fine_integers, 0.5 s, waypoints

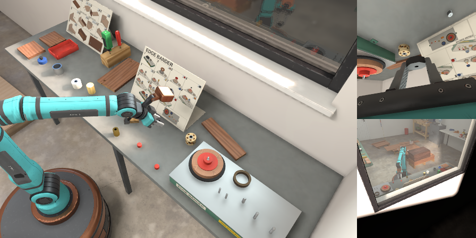R 572 -374 170, 56 -27 -78, 44 90 1, 38. Base. Camera -23 -933 1175, 51 38 -77, 62 -79 2
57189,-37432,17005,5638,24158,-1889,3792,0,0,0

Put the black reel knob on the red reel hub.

57329,-59678,17210,10036,23127,-3339,15,-2,4,-1
